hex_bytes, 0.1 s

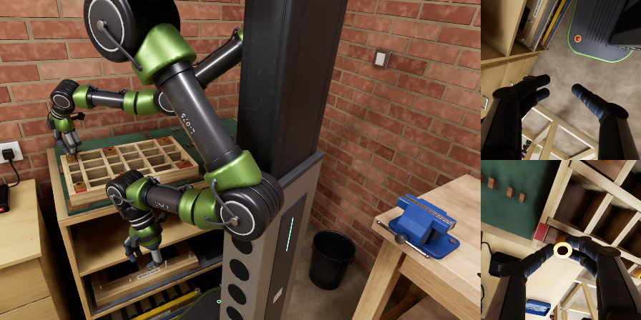R -583 565 987, 5 100 -1, 88 -5 -47, 14, tips 0 -16 144, 12 15 146, -12 16 145. L -224 679 603, -18 98 10, 85 21 -49, 32, tips 0 25 145, 12 -24 146, -12 -24 146. Base. Camera 1513, 3 49 87, 100 -7 0

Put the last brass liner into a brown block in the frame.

7FC80581A800800800FF18008287E48007E27F08007DE7ED800800800800800800BE4800800800800800800800800800800800800
